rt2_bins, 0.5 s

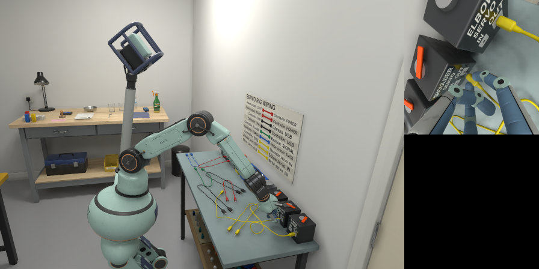R 605 -274 47, 55 2 -84, -84 -3 -55, 18, tips 0 28 101, 13 3 146, -10 1 144. Base. Camera -15 -1162 795, 25 92 -32, 97 -25 3

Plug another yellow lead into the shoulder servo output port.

0 132 127 129 128 128 128 249 128 128 128 128 128 128 128 128 128 128 128 128
